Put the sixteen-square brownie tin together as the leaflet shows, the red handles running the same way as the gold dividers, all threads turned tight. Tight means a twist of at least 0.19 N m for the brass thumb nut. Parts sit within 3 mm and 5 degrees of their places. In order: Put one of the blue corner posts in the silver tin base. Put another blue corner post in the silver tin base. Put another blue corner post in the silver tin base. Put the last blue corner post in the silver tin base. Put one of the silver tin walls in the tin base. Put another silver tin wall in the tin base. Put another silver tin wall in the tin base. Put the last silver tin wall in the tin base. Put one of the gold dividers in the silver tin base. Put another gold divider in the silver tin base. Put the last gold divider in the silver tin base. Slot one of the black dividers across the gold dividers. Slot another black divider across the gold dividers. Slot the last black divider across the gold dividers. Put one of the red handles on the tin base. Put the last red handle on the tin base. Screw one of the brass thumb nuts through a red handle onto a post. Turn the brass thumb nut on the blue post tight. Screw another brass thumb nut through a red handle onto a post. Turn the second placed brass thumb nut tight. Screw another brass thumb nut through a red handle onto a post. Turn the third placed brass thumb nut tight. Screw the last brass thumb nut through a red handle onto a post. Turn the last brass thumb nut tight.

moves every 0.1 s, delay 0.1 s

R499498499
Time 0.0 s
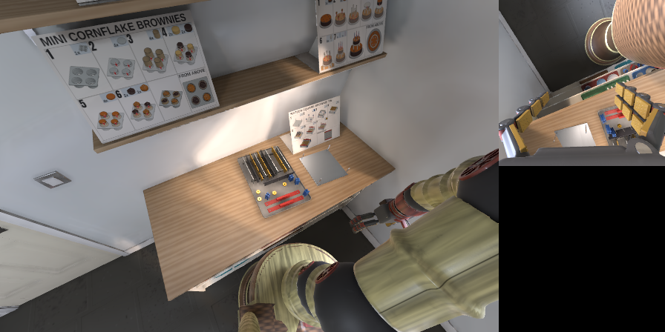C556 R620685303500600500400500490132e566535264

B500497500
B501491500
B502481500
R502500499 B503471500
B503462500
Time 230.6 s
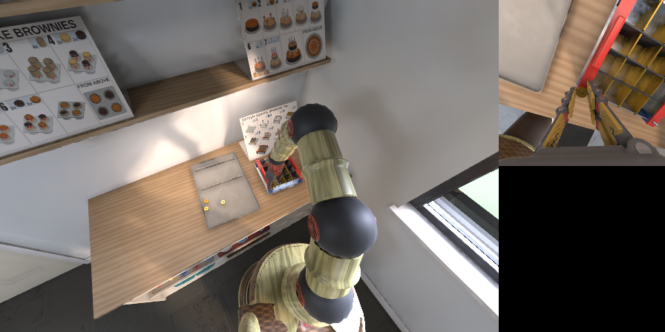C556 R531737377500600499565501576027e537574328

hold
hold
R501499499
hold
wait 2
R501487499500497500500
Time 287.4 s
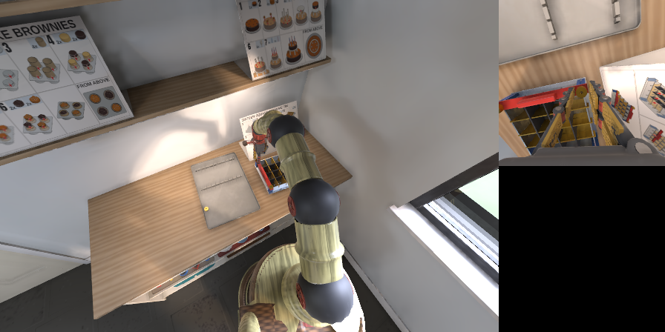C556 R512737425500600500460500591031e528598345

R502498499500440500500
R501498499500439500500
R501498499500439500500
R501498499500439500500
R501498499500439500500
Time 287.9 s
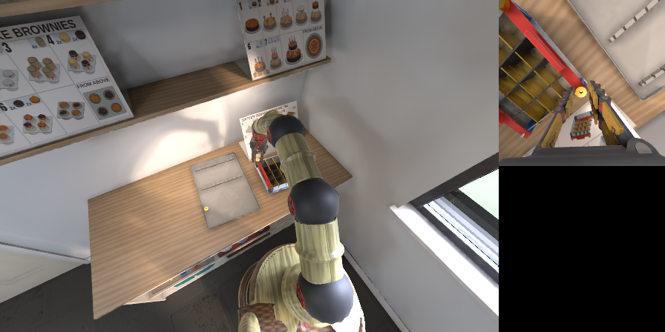C556 R512737425500600499400500506031e527598346

R501498499500439500500
R501498499500440501500
R501498499500440501500
R501499499501439500500
R501499499501439500500
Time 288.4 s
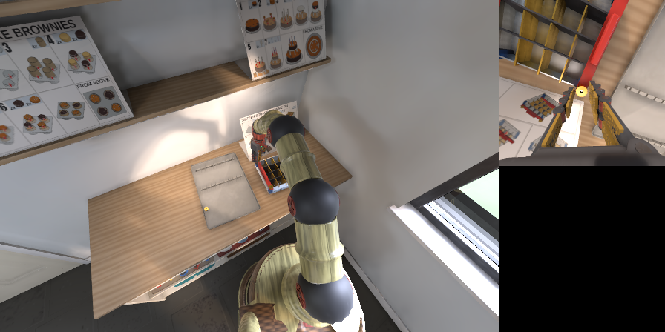C556 R512737425500600499449499414031e527598346

R501498498500439500500
R501497499500439500500
R501498499500440500500
R501498499500440501500
R501498499500439501500
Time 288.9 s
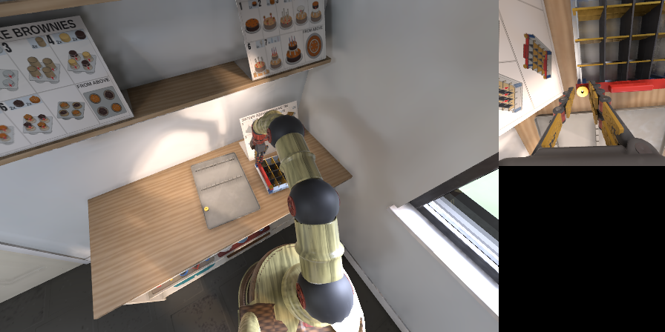C556 R512737425500600500553499415031e527598346

R501498499500439500500
R501498499501443500487
R501498499500464500500
R501498498500486500500
hold
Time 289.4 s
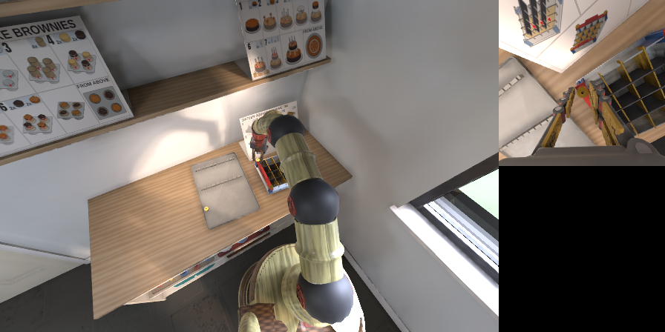C556 R512737425500600500599500486031e527598346

hold
hold
hold
hold
R500498500500500501493
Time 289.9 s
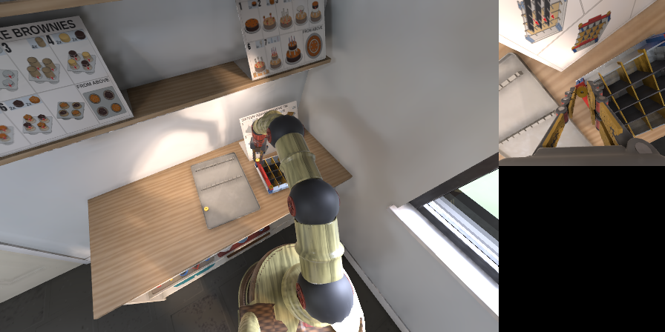C556 R512737424501600500599499487023e527598345

R500498500500500501504
hold
hold
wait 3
R500498499501525500500
R500498499501549500500
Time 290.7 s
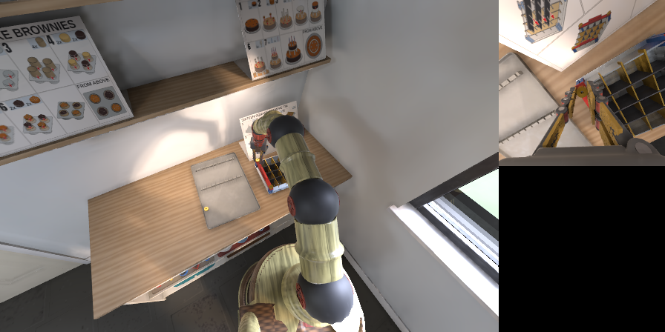C556 R512737425500600500599500484023e527598346

R500498499500560500500
R500498499500561501500
R500498499500562501500
R500498499500562500500
R500498499500562500500
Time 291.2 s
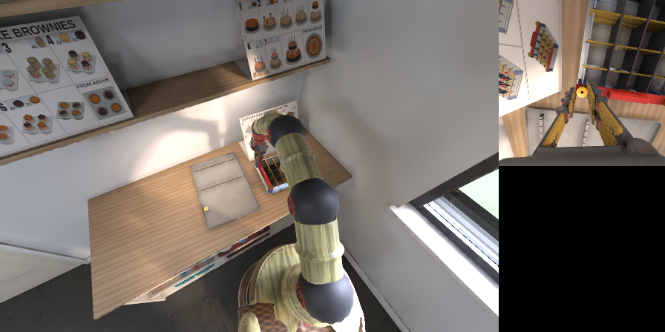C556 R512737425500600500533500406023e527598346

R500498499500561500500
R500498499500561501500
R500498499500562500500
R500498499500562500500
R499498499500562500500
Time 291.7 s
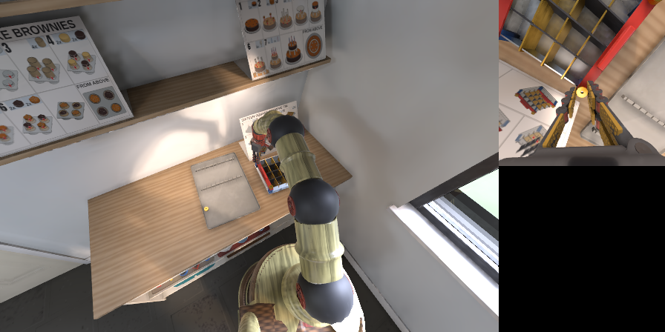C556 R512737425501600499431500427023e527598346

R499498499501562500500
R499498500501562500500
R499498500501561500500
R500498500501561500500
R500498500501562500500
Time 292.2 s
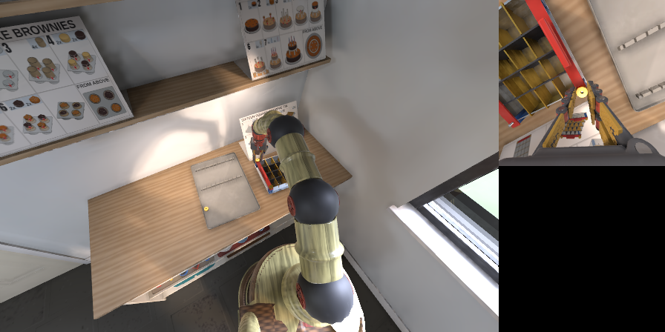C556 R512737425500600499404500528023e527598346

R500498500501562500500
R500498500500562501500
R500498500500561501500
R500498500501561500500
R500498500501562499500
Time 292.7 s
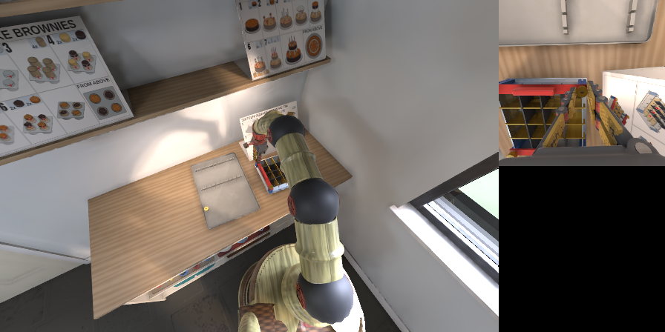C556 R512737425499600499481501598023e527598346

R500498500500562500500
R500498500501562501500
R500498500501562500500
R500498500500558500510
R500498500500537500508
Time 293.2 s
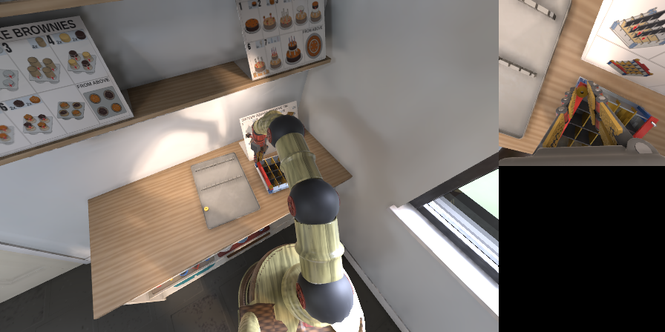C556 R512737425500600500579500562023e527598346

R500498500501515500500
hold
hold
hold
R502498498500496500500
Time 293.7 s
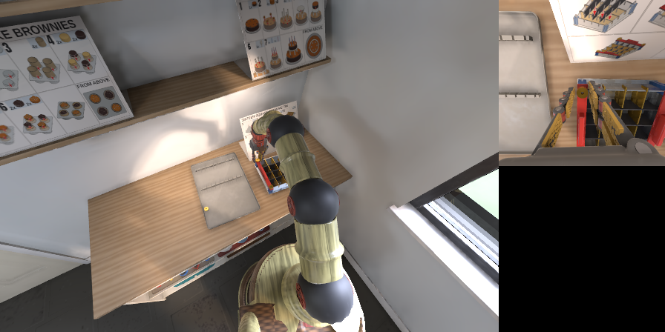C556 R512737425500600500590500543031e527598346

R502498498500476501500
R501498499500453501500
R501498499500442500500
R501498499500440500500
R501498499500439500500
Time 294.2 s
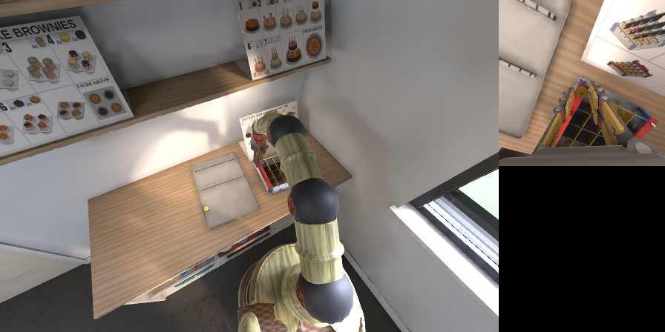C556 R512737425500600500545500589031e527598346

R501498499500439500500
R501498499500439500500
R501498498500439501500
R501498499500439501500
R502498499500440500500
